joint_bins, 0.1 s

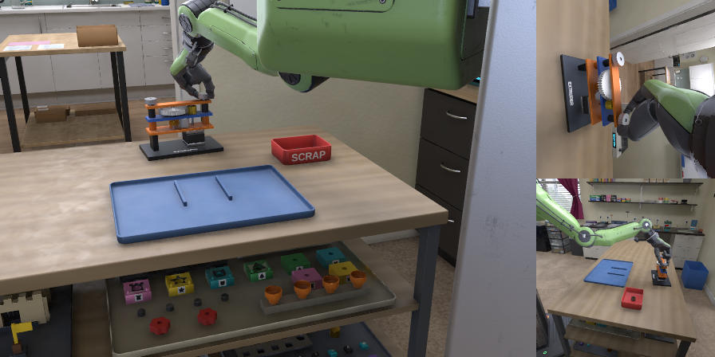R joints 40 27 62 -66 -26, 646 -496 986, -9 -58 -81, 99 2 -12, 9, tips 16 31 124, 15 67 125, 6 43 68, -10 40 60. Torso joints 785. Base. Camera -135 445 1245, 51 -78 -36, -84 -54 -1

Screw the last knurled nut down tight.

139 128 112 123 154 0 128 128 128 128 128 128 128 128 127 128 128 127 128 128 128 128
